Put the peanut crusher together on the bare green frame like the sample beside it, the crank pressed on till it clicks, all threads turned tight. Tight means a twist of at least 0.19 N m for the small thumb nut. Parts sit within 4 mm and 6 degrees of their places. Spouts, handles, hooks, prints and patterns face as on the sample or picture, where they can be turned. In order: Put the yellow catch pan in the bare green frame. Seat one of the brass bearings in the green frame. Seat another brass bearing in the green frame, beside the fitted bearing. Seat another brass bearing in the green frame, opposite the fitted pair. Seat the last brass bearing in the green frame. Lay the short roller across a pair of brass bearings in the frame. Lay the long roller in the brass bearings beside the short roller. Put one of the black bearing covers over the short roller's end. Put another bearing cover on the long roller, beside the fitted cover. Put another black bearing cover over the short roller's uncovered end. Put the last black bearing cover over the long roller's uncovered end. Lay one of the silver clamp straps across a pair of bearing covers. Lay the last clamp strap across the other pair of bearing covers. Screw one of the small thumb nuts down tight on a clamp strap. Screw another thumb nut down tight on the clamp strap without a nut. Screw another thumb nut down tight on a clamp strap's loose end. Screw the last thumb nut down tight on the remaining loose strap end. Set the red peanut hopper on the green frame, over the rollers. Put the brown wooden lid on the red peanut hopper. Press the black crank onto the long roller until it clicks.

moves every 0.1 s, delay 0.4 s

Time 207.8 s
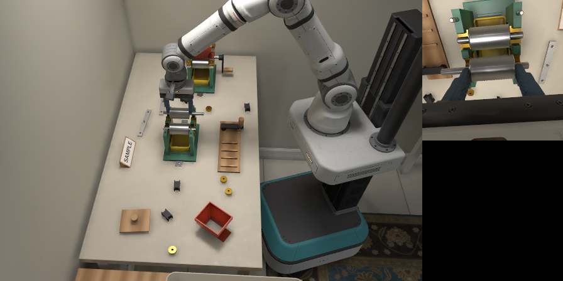C551 R470747486500600500400500506067e548638484

R500509499
R500509499
R500509499
R500510499
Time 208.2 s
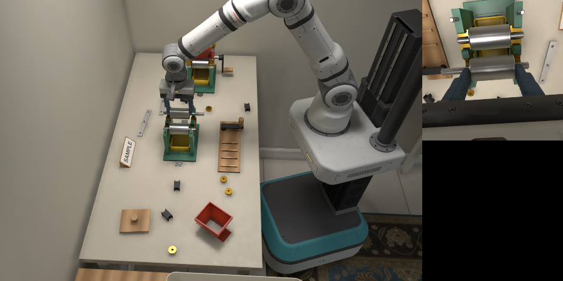C551 R470748486500600500400500506067e548639484

R500510499
R500509499
R500508499
R500506499
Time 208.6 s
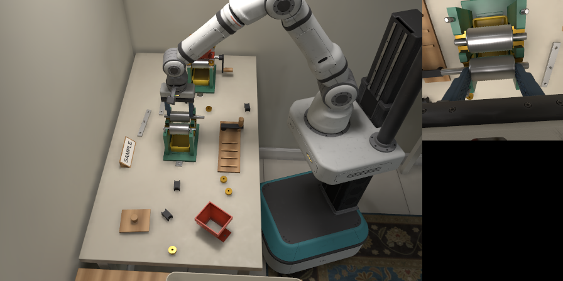C551 R471753486500600500400500506067e546640484

R500503499
hold
hold
R499499499
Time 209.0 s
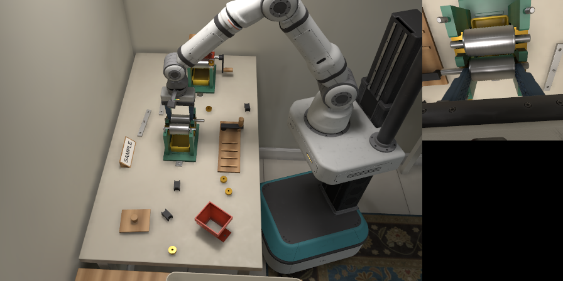C551 R470756486500600500400500506068e544641484

hold
hold
hold
hold
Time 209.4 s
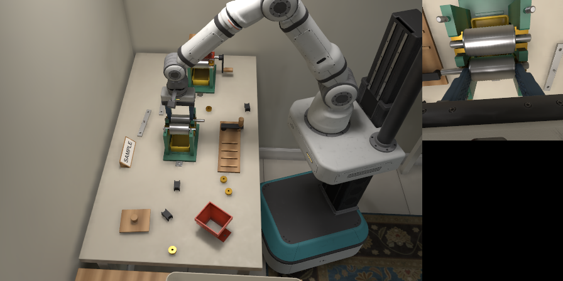C551 R471756486500600500400500506067e544641484

hold
hold
R500501498500500500510
hold
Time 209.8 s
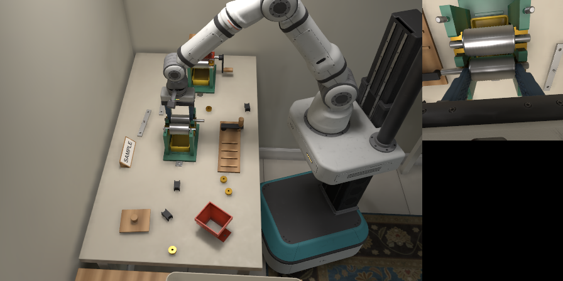C551 R471756486500600500400500506067e544641484

hold
hold
hold
R499499498
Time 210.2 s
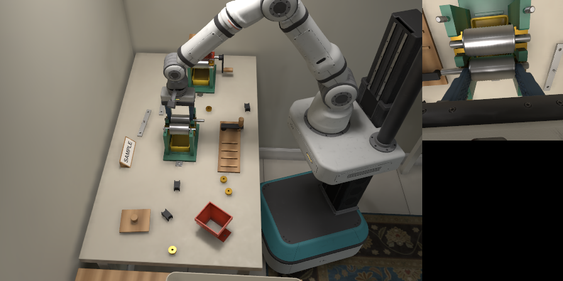C551 R471756486500600500400500506077e544641484

R499493498501500500460
R500483498
R500476498
R499477488500499500500
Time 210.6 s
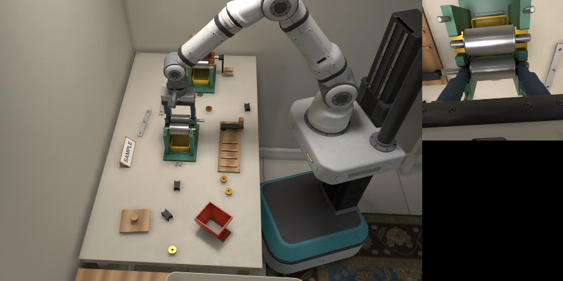C551 R471756486500600500400500506077e544641484

R498484472
R496493454500498499500
R496501442
R497508438500498500500
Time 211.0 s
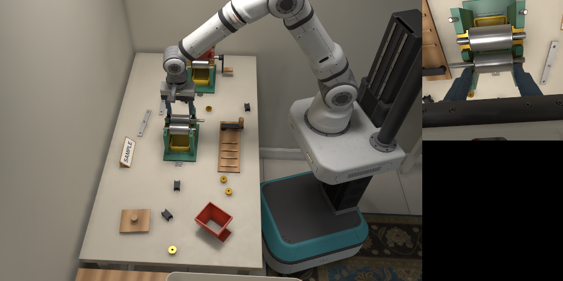C551 R471746485499600500400499506055e548638483

R498514437500498500500
R497522440500498500500
R497531442500498500500
R497540450499498500500
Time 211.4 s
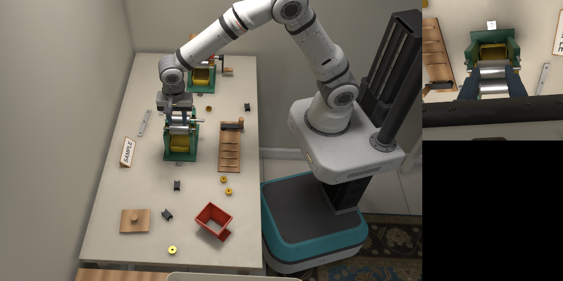C551 R470745462500600501400500503037e547639474

R498546459499498500500
R498544474
R499537486500499500500
R499526494
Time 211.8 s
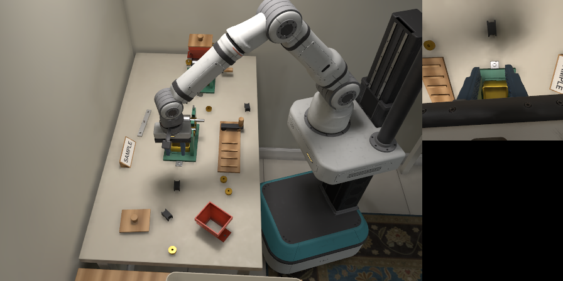C551 R469757438500600501400500500037e540647462

R500516498
R499508499
R500505499
hold
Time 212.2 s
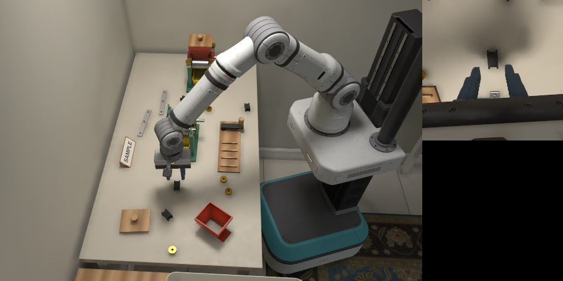C551 R468772431501600501400501498037e534656456

hold
R499502499
hold
hold
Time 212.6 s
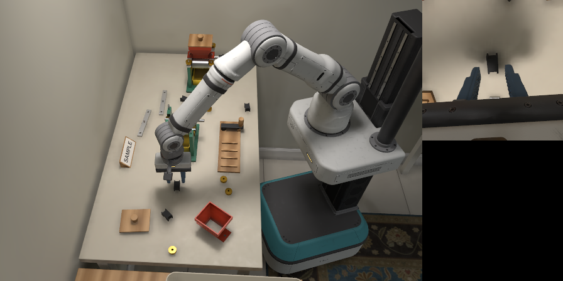C551 R468774431500600500400500498037e533657455

hold
R500505499
R500509499
R499513499500501501500
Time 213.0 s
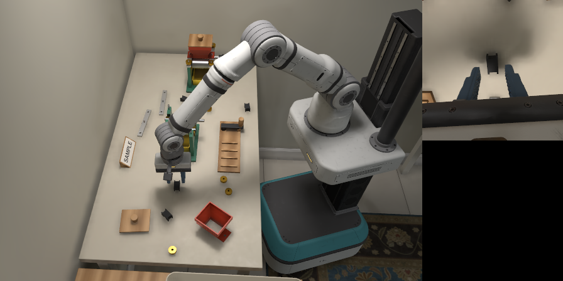C551 R468774431500600500400500498037e533657455

R499515499
R500513499
R499510499
R499506499
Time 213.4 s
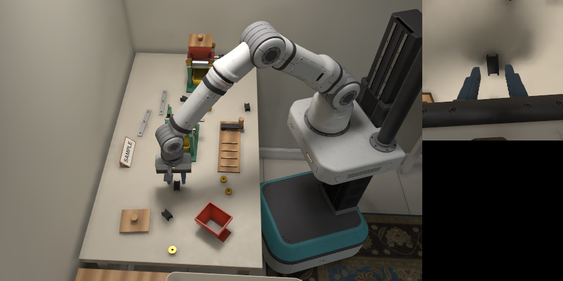C551 R468777431500600500400500499037e532658455

hold
hold
R500502499500500500475
hold
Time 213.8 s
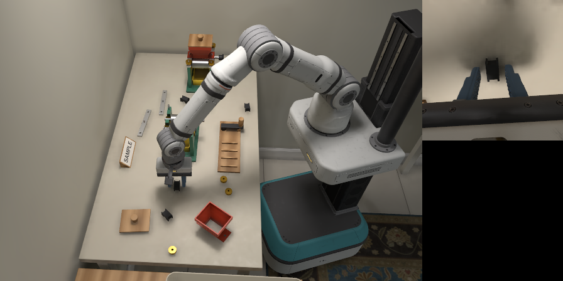C551 R468781431499600500400499499037e531660454

hold
hold
hold
hold
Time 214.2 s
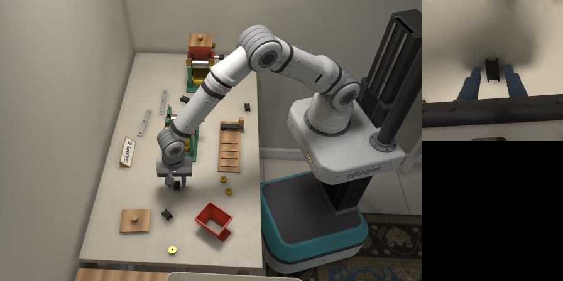C551 R468781431499600500400499499028e531660454

R499501499500500500492
hold
hold
hold
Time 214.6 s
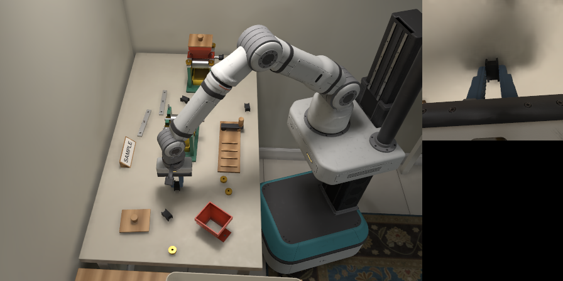C551 R468781431499600500400499499019e531660454

hold
hold
R500495499
R500486500
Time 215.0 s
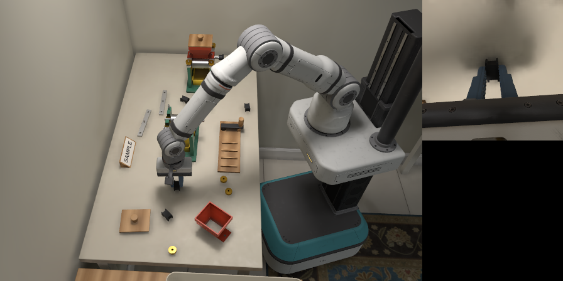C551 R468781431499600500400499499019e531660454

R501472506500501499500
R503461513
R507453523500502500500
R510451531501502500500
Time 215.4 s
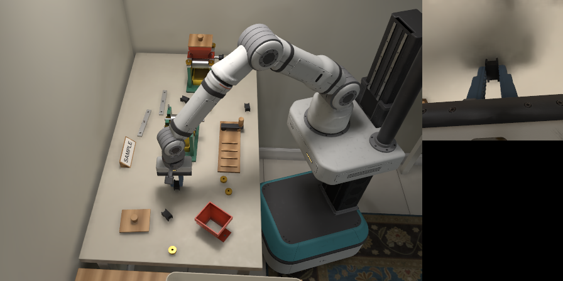C551 R468778431499600500400499499019e532658455

R511453538
R511457542501501499500
R512463547500502499500
R514469550
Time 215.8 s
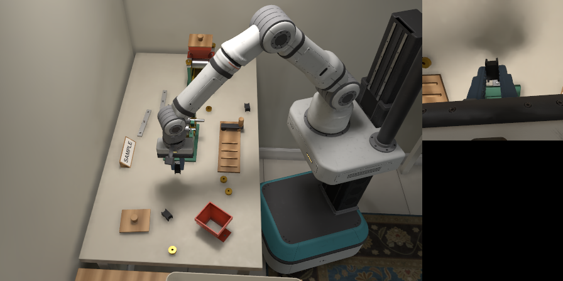C551 R471758441499600500400499502019e542646463

R514484547501501499500
R512499540501501499500
R506515527
R503524514501501500500
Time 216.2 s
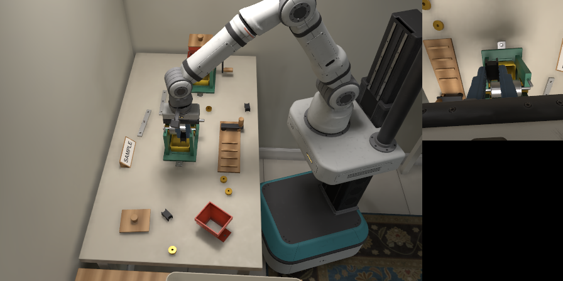C551 R477741461499600499400500504019e554635475

R501521505
R500513501
R499507499
R499504499
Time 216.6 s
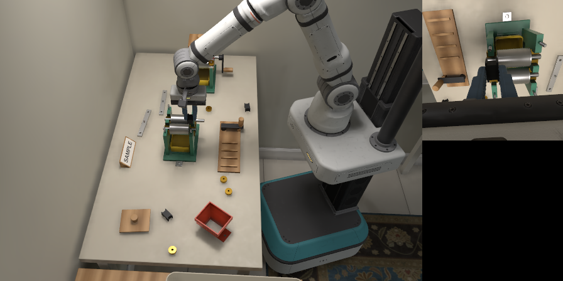C551 R481745474500600500400500505019e556634479

hold
hold
R499504498
R499508498
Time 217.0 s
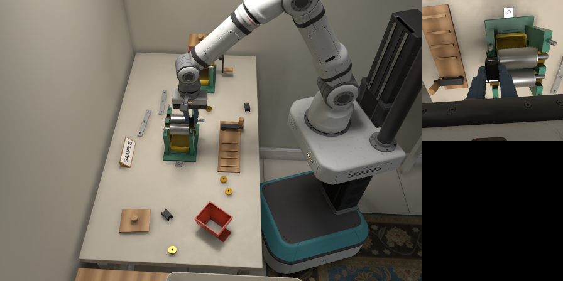C551 R481748475500600500400500505019e555634479

R500511499
R500511499
R499510499500501500500
R499508498
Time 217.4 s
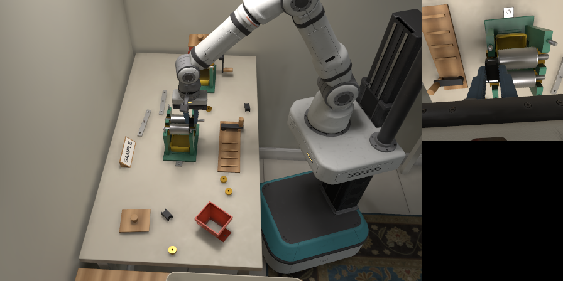C551 R481750475500600500400500505019e554635479

R499506499
R500503499
hold
hold
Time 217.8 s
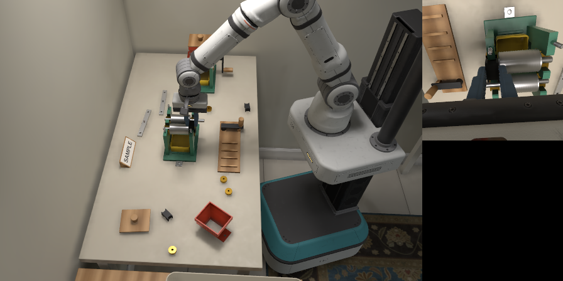C551 R481753475500600500400500506019e552636479

R499501499500500500510
R499501499500500500508
hold
hold
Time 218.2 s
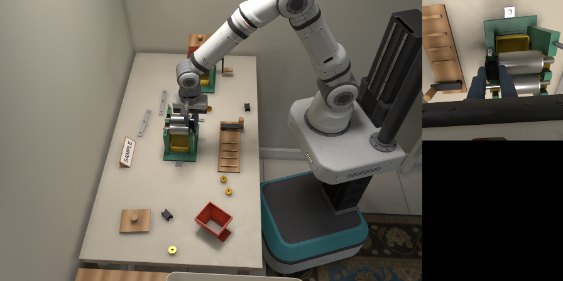C551 R481753475500600500400500506019e552636479

R500501498
R499495498
R501489500500500499511
R507486506500499500500
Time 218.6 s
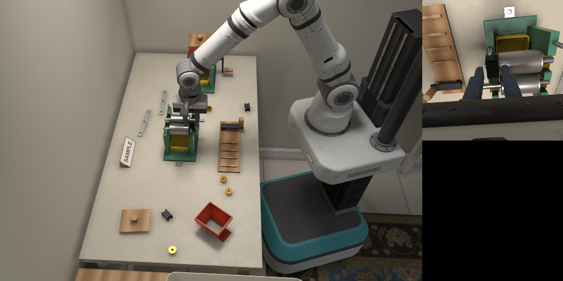C551 R481753475500600500400500506027e552636479

R516488514
R529493526500498500500
R539500536500497499500
R543507540501497499500
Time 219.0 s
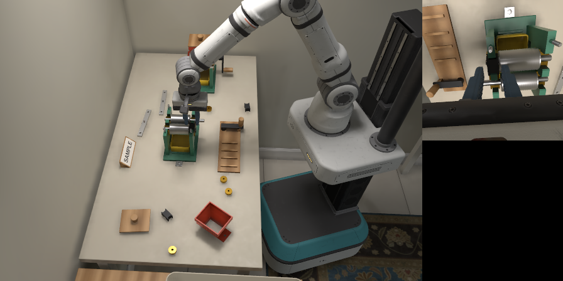C551 R482749476500600500400500506031e555634480

R544512540501498500500
R545515541500498500500
R546518542500497499500
R544522540501497499500
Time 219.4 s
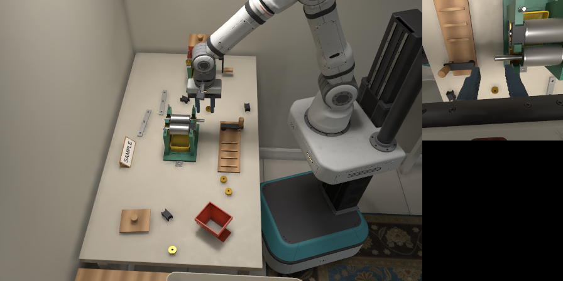C551 R498748490500600500400500502038e567628486

R542525538501497500500
R540530536501497500500
R535533533501497499500
R525533523501498499500
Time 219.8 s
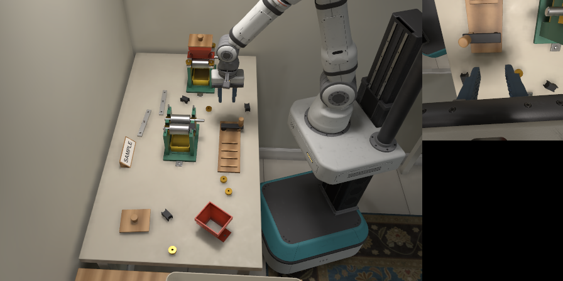C551 R517755508500600499400500498038e575626492

R515529513
R507521506501499500500
R501513501
R499507499
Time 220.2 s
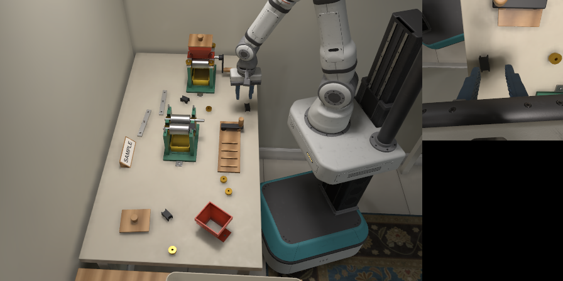C551 R532768522500600500400500494038e572628500

R499504499
hold
hold
hold
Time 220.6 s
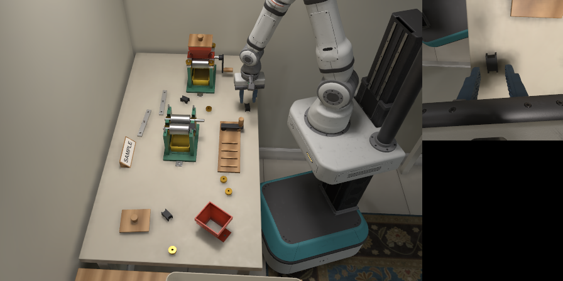C551 R534774524500600500400500493038e567630504

hold
hold
hold
hold
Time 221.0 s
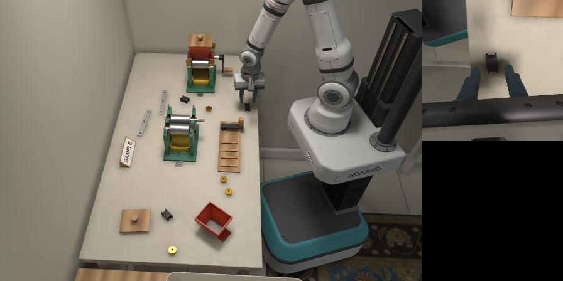C551 R534774524500600500400500494038e567631504

R499504499
R500508499500499499500
R500513499
R500515499500499500500
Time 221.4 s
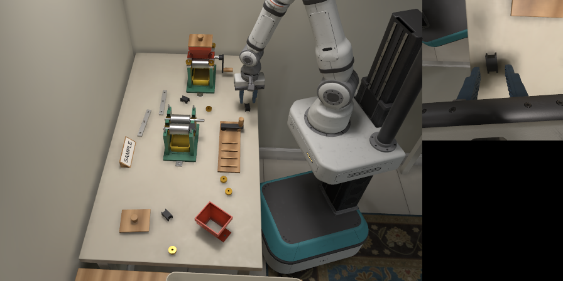C551 R534774524500600500400500494038e567631504

R500513498500499500500
R499510498
hold
hold
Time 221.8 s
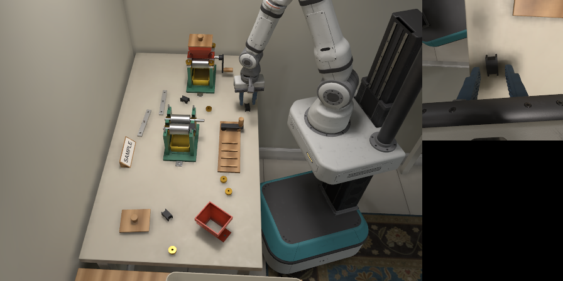C551 R534778524500600500400500492038e562633507

R500501499
R500501499500500500475
hold
hold
